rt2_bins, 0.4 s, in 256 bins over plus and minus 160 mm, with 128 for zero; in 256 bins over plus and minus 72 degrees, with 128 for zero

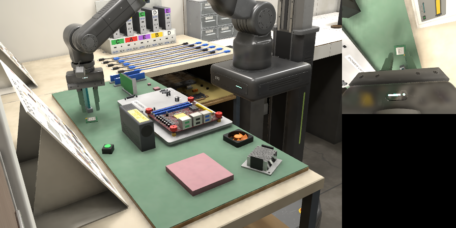R 693 -46 58, -1 0 -100, 96 -29 -1, 32. Base. Camera 966 997 483, -43 -80 -41, -87 50 -6

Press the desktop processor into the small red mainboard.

0 130 126 118 128 128 129 181 128 128 128
